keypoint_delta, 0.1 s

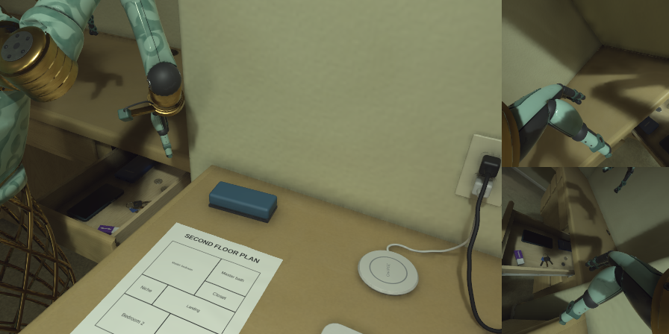R -171 482 820, 6 100 4, -29 -2 96, 81, tips 13 -10 103, 18 89 104, 3 90 105. L -410 360 1100, 0 100 0, -49 0 -87, 81, tips 13 10 103, 18 -89 104, 3 -89 105. Camera 769, 1 55 83, 100 -1 0

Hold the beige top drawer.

R460522525517500509487500498t500500500 L500500500499500501499500501
